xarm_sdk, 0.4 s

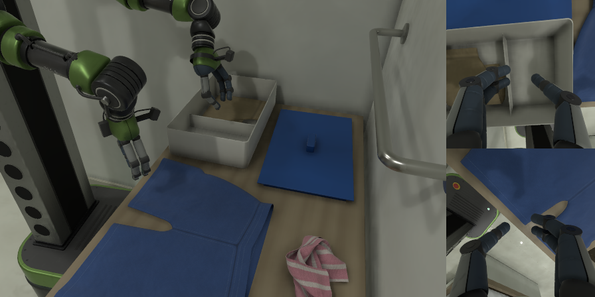R 381 -234 94, 10 -3 -99, 73 -68 10, 35, tips 0 -27 146, 12 25 147, -12 25 147. L 524 43 141, 36 -5 -93, -27 -96 -5, 34, tips 0 26 145, 12 -25 147, -12 -25 147. Base. Camera 709 -773 574, -18 79 -58, 98 21 -1
right.set_servo_cartesian([380.8, -233.9, 93.5, 174.4, -2.6, 47.3])
right.set_gripper_position(233)
right.move_thumb(0.0, -26.5, 145.6)
right.move_index(11.5, 25.1, 146.6)
right.move_middle(-11.5, 25.1, 146.6)
left.set_servo_cartesian([523.7, 43.2, 140.8, -176.8, -20.9, -17.0])
left.set_gripper_position(231)
left.move_thumb(0.0, 26.4, 145.5)
left.move_index(11.5, -24.9, 146.6)
left.move_middle(-11.5, -24.9, 146.6)
base.move(0.0, 0.0, 0.0)

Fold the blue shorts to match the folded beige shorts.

right.set_servo_cartesian([385.5, -196.4, 87.5, 177.9, -1.4, 37.1])
right.set_gripper_position(238)
right.move_thumb(0.0, -26.9, 145.7)
right.move_index(11.5, 25.3, 147.2)
right.move_middle(-11.5, 25.3, 147.2)
left.set_servo_cartesian([530.9, 45.5, 141.5, -183.9, -23.6, 2.2])
left.set_gripper_position(241)
left.move_thumb(0.0, 26.9, 145.6)
left.move_index(11.5, -25.5, 146.7)
left.move_middle(-11.5, -25.5, 146.7)
